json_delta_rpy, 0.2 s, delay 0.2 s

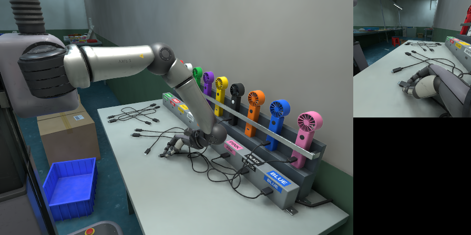R 375 -139 811, -72 14 -68, 19 98 0, 2, tips 14 30 105, 13 52 106, 5 36 62, -8 34 56. Base. Camera 80 -724 1269, 45 78 -43, 87 -49 1

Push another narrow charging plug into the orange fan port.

{"arm": {"grip": 0.00, "index": {"index_x": -0.2, "index_y": 1.0, "index_z": 1.1}, "middle": {"middle_x": 0.0, "middle_y": 0.1, "middle_z": -1.3}, "ring": {"ring_x": 0.0, "ring_y": 0.0, "ring_z": -0.9}}}
